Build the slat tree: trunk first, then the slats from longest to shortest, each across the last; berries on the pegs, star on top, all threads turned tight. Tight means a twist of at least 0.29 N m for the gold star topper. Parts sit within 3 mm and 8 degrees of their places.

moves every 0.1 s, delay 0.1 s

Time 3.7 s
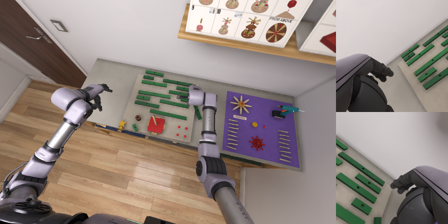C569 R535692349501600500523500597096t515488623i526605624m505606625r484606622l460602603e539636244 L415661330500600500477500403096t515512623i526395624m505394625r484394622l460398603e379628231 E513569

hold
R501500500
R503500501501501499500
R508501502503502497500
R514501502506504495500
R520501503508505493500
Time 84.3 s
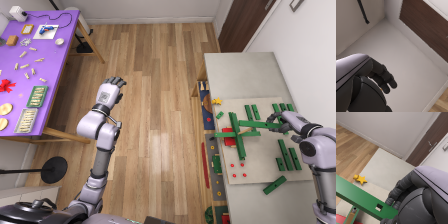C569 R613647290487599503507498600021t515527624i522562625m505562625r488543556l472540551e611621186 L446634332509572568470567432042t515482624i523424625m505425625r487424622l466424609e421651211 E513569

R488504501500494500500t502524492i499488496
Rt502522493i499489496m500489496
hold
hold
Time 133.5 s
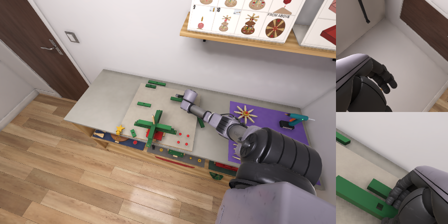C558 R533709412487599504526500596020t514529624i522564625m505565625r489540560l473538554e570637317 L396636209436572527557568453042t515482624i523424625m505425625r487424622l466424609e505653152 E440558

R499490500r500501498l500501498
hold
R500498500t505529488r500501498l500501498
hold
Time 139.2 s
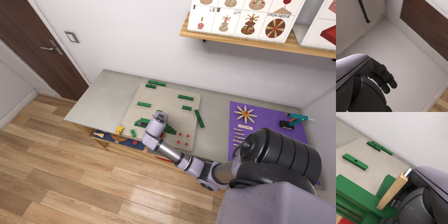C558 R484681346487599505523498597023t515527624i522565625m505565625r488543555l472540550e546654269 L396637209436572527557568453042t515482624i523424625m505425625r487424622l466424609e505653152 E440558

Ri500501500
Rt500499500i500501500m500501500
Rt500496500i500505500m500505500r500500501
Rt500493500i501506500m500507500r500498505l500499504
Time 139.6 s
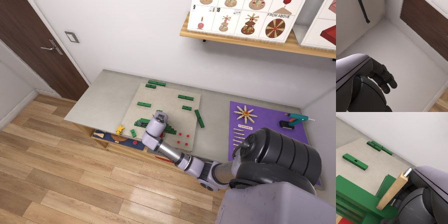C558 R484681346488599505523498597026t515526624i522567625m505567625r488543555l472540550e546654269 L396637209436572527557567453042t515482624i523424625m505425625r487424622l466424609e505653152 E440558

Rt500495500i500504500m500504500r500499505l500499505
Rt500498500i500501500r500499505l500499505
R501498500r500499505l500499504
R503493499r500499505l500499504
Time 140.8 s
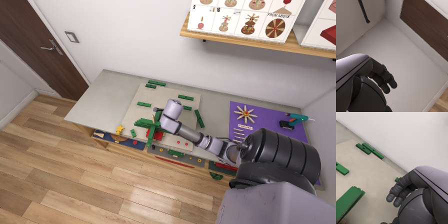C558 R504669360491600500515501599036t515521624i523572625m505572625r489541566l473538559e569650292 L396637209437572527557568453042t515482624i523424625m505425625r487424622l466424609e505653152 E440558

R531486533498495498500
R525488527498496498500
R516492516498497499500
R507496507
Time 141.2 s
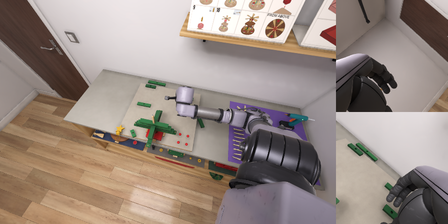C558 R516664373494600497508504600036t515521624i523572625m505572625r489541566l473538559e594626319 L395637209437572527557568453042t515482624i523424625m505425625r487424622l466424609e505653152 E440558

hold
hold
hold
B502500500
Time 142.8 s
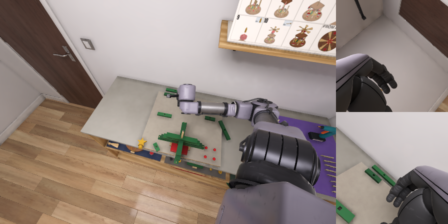C557 R512663377494600496508504600036t515521624i523572625m505572625r489541566l473538559e595616326 L390637212437572527557567453042t515482624i523424625m505425625r487424622l466424609e502653154 E440558

B568500499
B566500499
B562501499
B557501499
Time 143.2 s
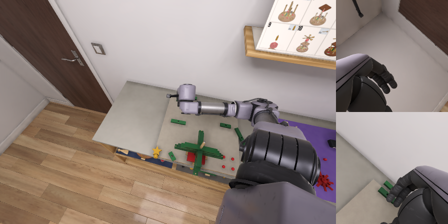C558 R510663373493600496508504600036t515521624i523572625m505572625r489541566l473538559e593617322 L388637208436572527557568453042t515482624i523424625m505425625r487424622l466424609e500653150 E440558

B550500499
B543500500
B534500500
R501501499 B524500500
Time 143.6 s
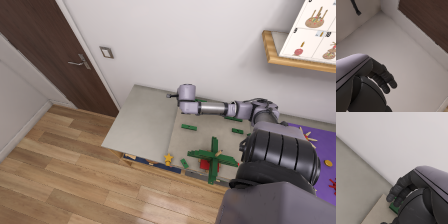C557 R515664374493600496509504600036t515521624i523572625m505572625r489541566l473538559e597618323 L391638211437572528556568453042t515482624i523424625m505425625r487424622l466424609e502654152 E440558

B515500499
hold
hold
hold
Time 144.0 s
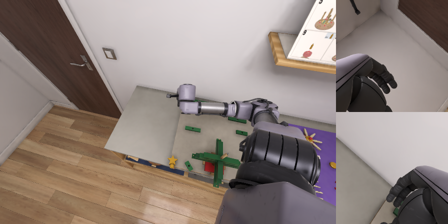C557 R517662374493600496508504600036t515521624i523572625m505572625r489541566l473538559e598616325 L395636210436572527557568453042t515482624i523424625m505425625r487424622l466424609e504652153 E440558

hold
hold
R506509506500501500500
R513519512500502501500
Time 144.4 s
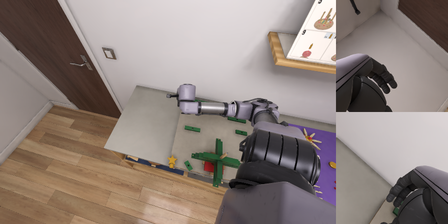C557 R517662374493600496508504600036t515521624i523572625m505572625r489541566l473538559e597616325 L395636210437572527557568453042t515482624i523424625m505425625r487424622l466424609e504652153 E440558

R521529519501503501500
R526535524501503501500
R529539525501503501500
R531537526502503502500
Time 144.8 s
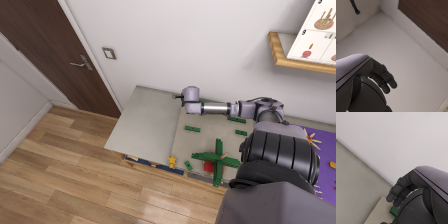C557 R526675383492600497512504599036t515521624i523572625m505572625r489541566l473538559e601613324 L395636210437572527557567453042t515482624i523424625m505425625r487424622l466424609e504652153 E440558

R534532527502503502500
R538528528502504501500
R540525529502504501500
R540525528501504501500
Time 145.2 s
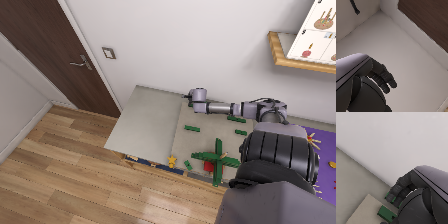C557 R541689395490600500517502599036t515521624i523572625m505572625r489541566l473538559e604612322 L395636210437572527557567453042t515482624i523424625m505425625r487424622l466424609e504652153 E440558

R541525529501504501500
R540525528502504502500
R540525528502503502500
R538525527502503501500
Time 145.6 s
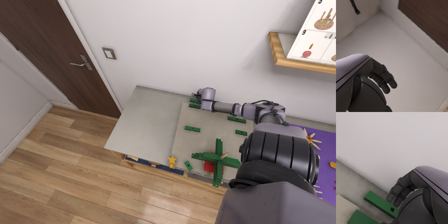C557 R558699407488599501522501598036t515521624i523572625m505572625r489541566l473538559e603615321 L395636210437572527557567453042t515482624i523424625m505425625r487424622l466424609e504652153 E440558

R532521523502503501500
R524516517501503500500
R512508509
R504502504
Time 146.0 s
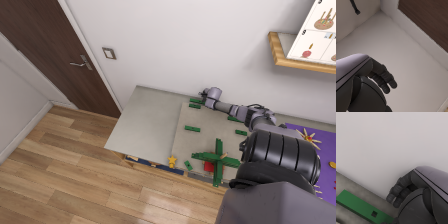C557 R570707415486599503526500597034t515521624i523572625m505568625r489541566l473538559e596621321 L395636209436572527557567453042t515482624i523424625m505425625r487424622l466424609e504652153 E440558

R502500503500500500500m500505501
Rm500507501
Rm500508501
Rm500509501
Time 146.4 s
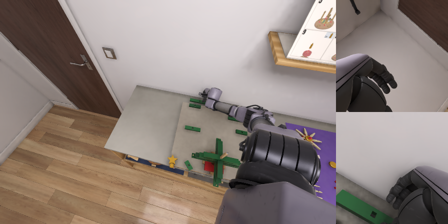C557 R570708415487599505526499597034t515521624i523572625m505567625r489541566l473538559e595622320 L395636210436572527557567453042t515482624i523424625m505425625r487424622l466424609e504652153 E440558

R502504501m500510501
R501509501m500510501
R501515501m500510500
R500518502m500509500
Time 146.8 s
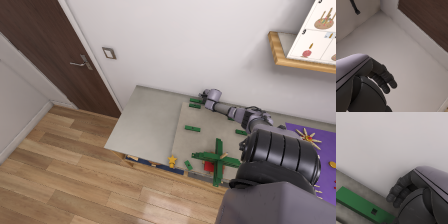C557 R571711415487599505526499597035t515521624i523572625m505570625r489541566l473538559e594624320 L395636209437572527557567453042t515482624i523424625m505425625r487424622l466424609e504652153 E440558

R499518502m500509500
R499515502
R499509503
R500505503t500500501i500499500m500503501
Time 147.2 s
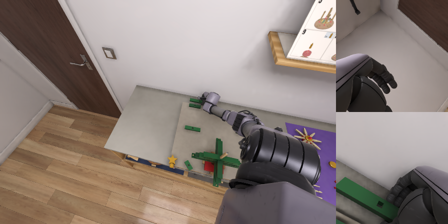C557 R570718414487599505526499597034t515523624i523572625m505573625r489541566l473538559e586630319 L395636210436572527557567453042t515482624i523424625m505425625r487424622l466424609e504652153 E440558

Rt500502501i500496500m500497501
R500502502t499503500i500496500m500496500
Rt500505500i500495500m500495500
Rt500505500i500495500m500496500
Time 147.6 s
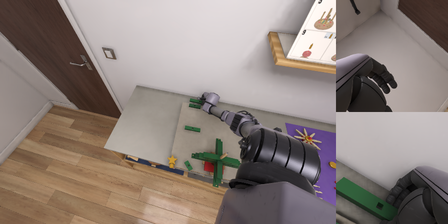C557 R571718415487599506526498597027t515525624i522568625m505566625r489541566l473538559e584631319 L395636210437572527557567453042t515482624i523424625m505425625r487424622l466424609e504652153 E440558

Ri500495500m500496501
Rt500499500i500495500m500501500
Rt500508498i500498499m500498499
Rt502521494i499493497m500493497r500500498l500500498
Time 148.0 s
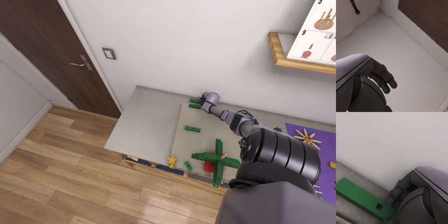C557 R571718415487599505526499597024t515525625i522564626m505564625r489541566l473538559e584630319 L395636210437572527557568453042t515482624i523424625m505425625r487424622l466424609e504652153 E440558

Rt503531489i499488496m500487495r500500497
R499501498t503531488i499485495m500486494r500500497l500500497
R499497498i499484495m500485494r500500497
R499491499r500500497l500500498
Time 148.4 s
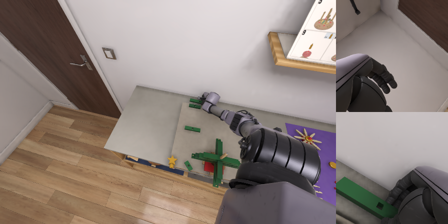C557 R571718415487599504526500597020t515529624i522565625m505564625r489541562l473538556e584630319 L395636210437572527557568453042t515482624i523424625m505425625r487424622l466424609e504652153 E440558

R499480500l500500498
R500472501r500501497l500500498
R500473500
R499480500r500501497l500501498
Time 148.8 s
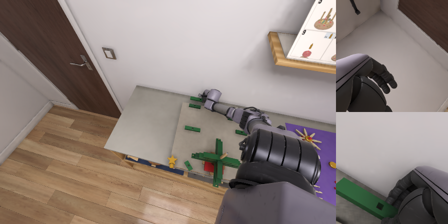C557 R571709415487599504526500597020t514529624i522564625m505564625r488541559l473538554e592625320 L395636210437572527557567453042t515482624i523424625m505425625r487424622l466424609e504652153 E440558

R499490499
hold
R500500500t505529489r500501499l500501499
hold
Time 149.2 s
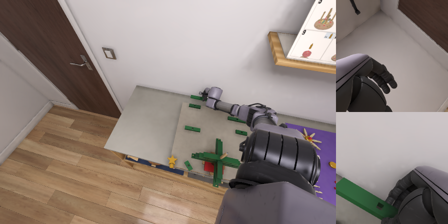C557 R571706415487599503526500597020t514529624i522564625m505564625r488542556l473539552e597620321 L395636210437572527557567453042t515482624i523424625m505425625r487424622l466424609e504652153 E440558

R498499500
R491495497500498500500
R481489493499495500500
R469482489498492501500
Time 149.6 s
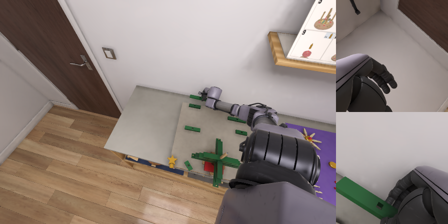C557 R568704414487599503524500597020t516529624i522564625m505564625r488543556l472540552e598620321 L395636210437572527557567453042t515482624i523424625m505425625r487424622l466424609e504652153 E440558

R462478486497490501500
R458476485496489501500
R457475484496489501500
R457475484497489501500
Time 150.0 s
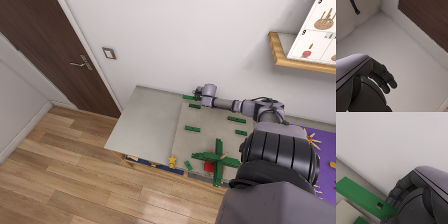C557 R552695408485599497510504599020t516529624i522564625m505564625r488543556l472540552e602613324 L395636210437572527557568453042t515482624i523424625m505425625r487424622l466424609e504652153 E440558

R456475484497489501500
R457476485496489500500
R457475485496489501500
R456474485497489501500
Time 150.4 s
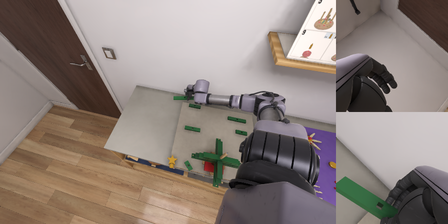C557 R533684401486599490494509599020t516529624i522564625m505564625r488543556l472540552e601608328 L395636210437572527557567453042t515482624i523424625m505425625r487424622l466424609e504652153 E440558

R457475485497489501500
R457476485496489501500t503530488l500501499
R458477485497490501500
R466481488498492501500
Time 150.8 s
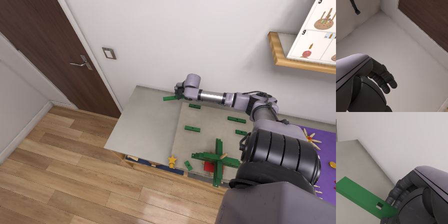C557 R515674394487598484478513597020t515529624i522564625m505564625r488543556l472540551e595611330 L395636210436572527557568453042t515482624i523424625m505425625r487424622l466424609e504652153 E440558

R476486491498494500500
R488493496499496500500
R496498499
hold
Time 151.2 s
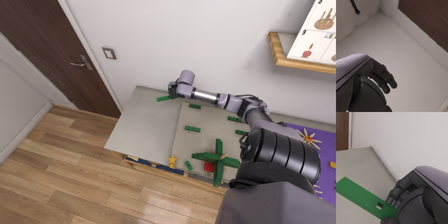C557 R507669391488597481470515594020t515529624i522564625m505564625r488543556l472541551e589617330 L395636210436572527557568453042t515482624i523424625m505425625r487424622l466424609e504652153 E440558

R500500500
B499500500
B496499501
B490499503
B482498505
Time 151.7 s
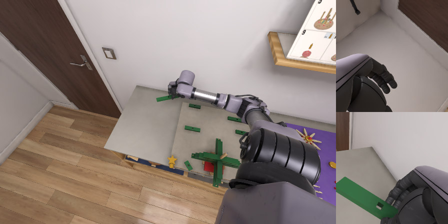C557 R507669391488597481470515594020t515529624i522564625m505564625r488543556l472541551e589617330 L395636210436572527557568453042t515482624i523424625m505425625r487424622l466424609e504652153 E440558

B474496506
B467495508
B460494510
B454493512
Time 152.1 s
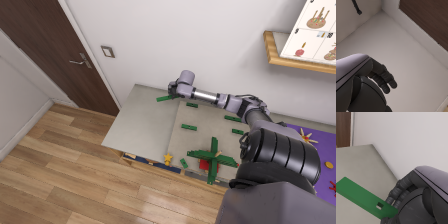C558 R512669392488597481470515594020t515529624i522564625m505564625r488543556l472541551e594617331 L401635210436572527557568453042t515482624i523424625m505425625r487424622l466424609e510652154 E440558

B449493513
B444492514
B439491516
B436490517
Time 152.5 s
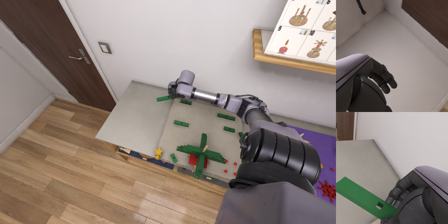C558 R507670387488597481469515594020t515529624i522564625m505564625r488543556l472541551e590619327 L397637205436572527557568454042t515482624i523424625m505425625r487424622l466424609e507653149 E440558

B433490517
B429489518
B428489519
B426489519
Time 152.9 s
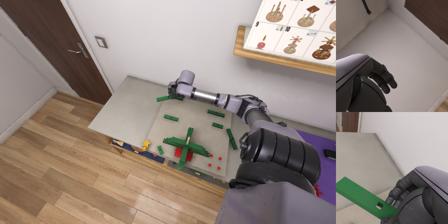C557 R508670387488597481471515594020t515529624i522564625m505564625r488543556l472541551e590619326 L395637206437572527557567453042t515482624i523424625m505425625r487424622l466424609e504653149 E440558

B426489519
B429489518
B430489518
B432490518
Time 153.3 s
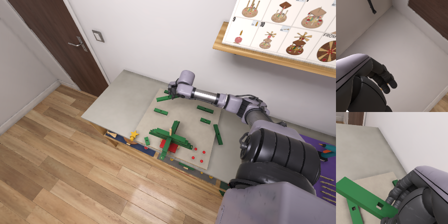C558 R509672388488597481469515594020t515529624i522564625m505564625r488543556l472541551e592620328 L400639206436572526558567454042t515482624i523424625m505425625r487424622l466424609e510655150 E440558

B435490517
B439491516
B443491514
B448492513
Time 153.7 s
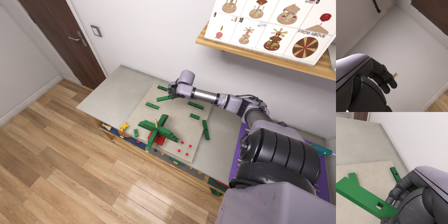C558 R508670388488597481469515594020t515529624i522564625m505564625r488543556l472541551e590618327 L398637206436572527557567454042t515482624i523424625m505425625r487424622l466424609e508653150 E440558

B455494512
B460495511
B467495508
B474496506
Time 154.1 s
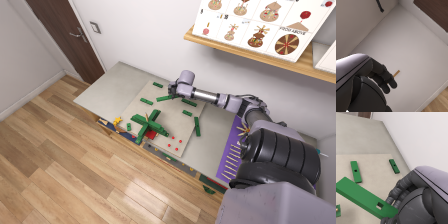C558 R507671388488597481470515594020t515529624i522564625m505564625r488543556l472541551e590619327 L397638205436572527557567454042t515482624i523424625m505425625r487424622l466424609e507654150 E440558

B482497505
B489499503
hold
hold
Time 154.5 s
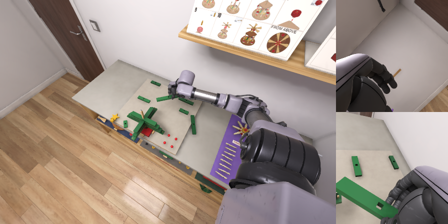C558 R507673389488597481470515594020t515529624i522564625m505564625r488543556l472541551e590621328 L396640207436572527557568453042t515482624i523424625m505425625r487424622l466424609e506656151 E440558

hold
hold
hold
R494494494501496500500
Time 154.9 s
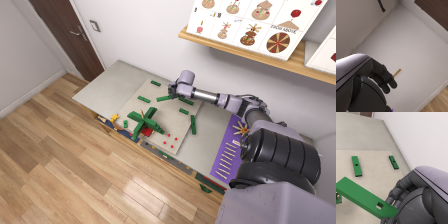C558 R507673389488597481470515594020t515529624i522564625m505564625r488543556l472541551e589621328 L396640207436572527557568453042t515482624i523424625m505425625r487424622l466424609e506656151 E440558

R486488487502492501500t502529488i499484494
R478481478502487502500
R472476473502484502500
R470473471503482502500
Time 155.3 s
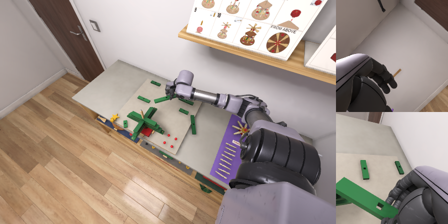C558 R502669384489598482460512591020t514529624i522564625m505564625r488543556l472541551e589621328 L396640207436572527557567453042t515482624i523424625m505425625r487424622l466424609e505656151 E440558

R469473471503482502500
R469473470503482502500
R469474470503482503500t505529489
R468476471503482503500
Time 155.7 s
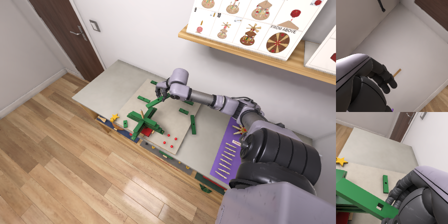C558 R489657372491598484438507578020t514529624i522564625m505564625r488543556l472541551e584625327 L396640207436572527557567453042t515482624i523424625m505425625r487424622l466424609e506656151 E440558

R468481474503482502500
R464495481503482502500
R461509488503483502500
R466514492502486502500
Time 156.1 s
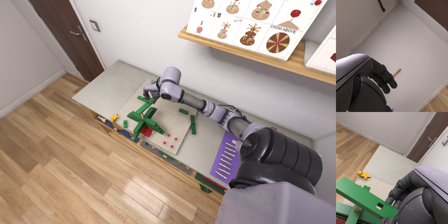C558 R476650361491599486419501559020t515529624i522564625m505564625r488543556l472541551e568636322 L396640207436572527557568453042t515482624i523424625m505425625r487424622l466424609e506656151 E440558

R475512495502490501500
R487508499501494501500
hold
R500500500500500500500
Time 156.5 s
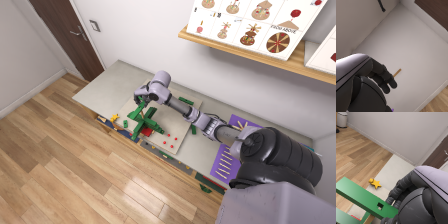C558 R464655359491599487411498545020t515529624i522564625m505564625r488543556l472541551e553642316 L396640207436572527557568453042t515482624i523424625m505425625r487424622l466424609e506656151 E440558

hold
R500500500
hold
hold
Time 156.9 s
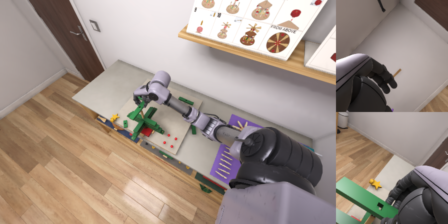C558 R464655359491599487411498545020t515529624i522564625m505564625r488543556l472541551e553642315 L396640207436572527557567453042t515482624i523424625m505425625r487424622l466424609e506656151 E440558

hold
hold
R500500501
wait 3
R500503500
R500506499501499499500
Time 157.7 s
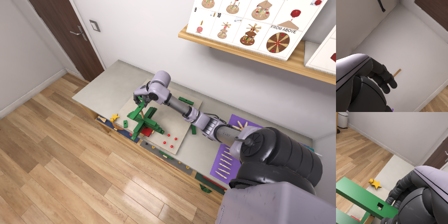C558 R464655359491599487411498545020t515529624i522564625m505564625r488543556l472541551e553642316 L396640207436572527557567453042t515482624i523424625m505425625r487424622l466424609e505656151 E440558

R501509499
R500511499
R500513500500500499500
R500512500
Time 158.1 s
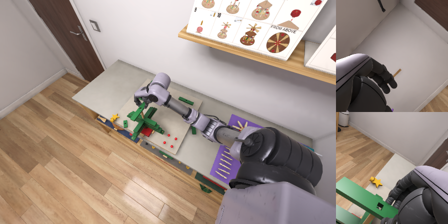C558 R465659359492599488411498545020t515529624i522564625m505564625r488543556l472541551e553643314 L396640207436572527557567453042t515482624i523424625m505425625r487424622l466424609e505656151 E440558

R500509500
R500506500
hold
R500501500
